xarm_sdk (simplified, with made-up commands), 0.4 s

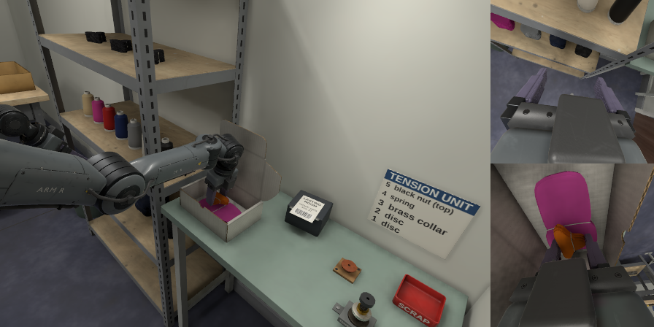R 670 -181 855, 3 21 -98, -99 17 0, 49. L 440 221 956, 63 0 -78, 0 -100 1, 94. Base. Camera 70 -634 1440, 74 44 -51, 55 -83 9
right.set_servo_cartesian([670.4, -181.3, 855.1, 179.8, 12.0, -99.9])
right.set_gripper_position(440)
left.set_servo_cartesian([440.2, 220.7, 956.4, 179.6, -39.0, 0.2])
left.set_gripper_position(850)
base.move(0.0, 0.0, 0.0)

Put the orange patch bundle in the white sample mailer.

right.set_servo_cartesian([671.4, -181.3, 845.2, 179.9, 12.0, -99.9])
right.set_gripper_position(802)
left.set_servo_cartesian([440.8, 220.4, 956.6, 179.6, -39.0, 0.2])
base.move(0.0, -0.1, 0.0)
